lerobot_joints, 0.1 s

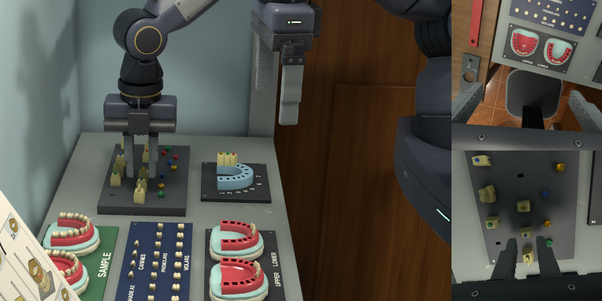R joints -6 57 -6 71 -18 55 114, 592 -174 59, 0 1 -100, -99 17 0, 24. L joints -29 26 -7 90 -16 73 29, 451 96 275, 0 0 -100, 0 -100 0, 110. Torso joints 519. Base. Camera 686 934 580, -19 -90 -40, -98 19 4
{"right_j1.pos": -5.8, "right_j2.pos": 57.1, "right_j3.pos": -5.6, "right_j4.pos": 70.6, "right_j5.pos": -18.4, "right_j6.pos": 54.9, "right_j7.pos": 113.5, "right_grip.pos": 22, "left_j1.pos": -29.4, "left_j2.pos": 25.5, "left_j3.pos": -7.1, "left_j4.pos": 90.4, "left_j5.pos": -16.2, "left_j6.pos": 72.9, "left_j7.pos": 28.7, "left_grip.pos": 100, "t1.pos": 519.0, "forward.pos": 0.0, "left.pos": 0.0, "turn_left.pos": 0.0}

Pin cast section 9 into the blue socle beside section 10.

{"right_j1.pos": -5.5, "right_j2.pos": 58.6, "right_j3.pos": -5.8, "right_j4.pos": 70.6, "right_j5.pos": -18.4, "right_j6.pos": 53.3, "right_j7.pos": 113.6, "right_grip.pos": 22, "left_j1.pos": -29.3, "left_j2.pos": 25.5, "left_j3.pos": -7.1, "left_j4.pos": 90.4, "left_j5.pos": -16.2, "left_j6.pos": 72.8, "left_j7.pos": 28.7, "left_grip.pos": 100, "t1.pos": 518.9, "forward.pos": -0.1, "left.pos": 0.0, "turn_left.pos": 0.0}
